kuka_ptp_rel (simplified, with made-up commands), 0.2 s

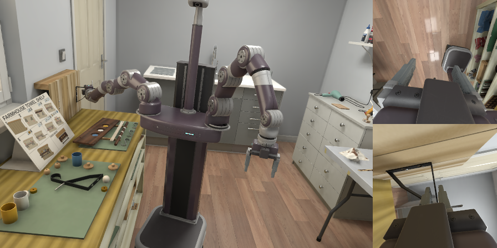R joints 114 74 34 18 31 -40 -115, -314 -839 200, -69 -72 0, 0 1 100, 20. L joints 39 15 21 106 0 38 -39, 336 414 207, 0 0 -100, 0 -100 0, 94. Torso joints 720. Base. Camera 1317 332 739, -90 -22 -37, -27 96 10

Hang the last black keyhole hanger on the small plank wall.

R: PTP_REL {A1 -0.34, A2 -4.03, A3 4.60, A4 1.52, A5 -0.79, A6 -1.94, A7 1.31}
